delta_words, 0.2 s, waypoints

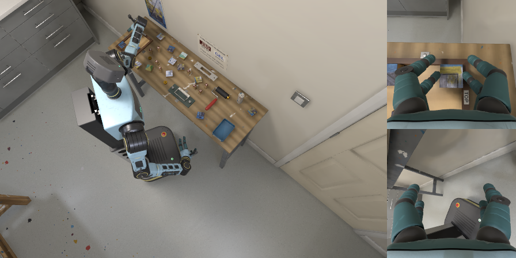R -124 1632 432, 5 54 84, 55 69 -47, 112, tips 19 -66 131, 19 66 131, -19 66 131, -19 -66 131. L -521 1453 1290, -46 78 43, 68 0 73, 57, tips 19 37 131, 19 -37 131, -19 -30 131, -19 30 131. Base. Camera 2324, -5 95 32, 100 5 0

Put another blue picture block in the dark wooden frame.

R right 0t500500500i500500500m500500500r500500500 L right 1 down 9 away 1 tipaway 0 close 1m500514497r500486497
